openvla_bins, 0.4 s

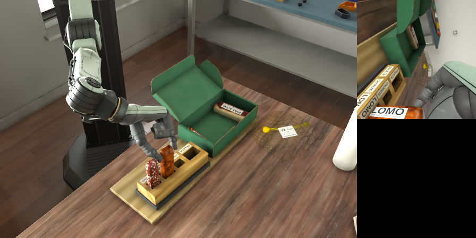R -36 84 946, 47 86 19, 68 -49 54, 22, tips 20 28 149, 20 85 150, 8 54 75, -14 51 68. Base. Camera 843, 0 -75 -67

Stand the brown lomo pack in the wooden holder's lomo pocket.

129 96 123 130 129 134 56 128 125 128 128 130 128 128 127 132 128 128 131 128 128 128
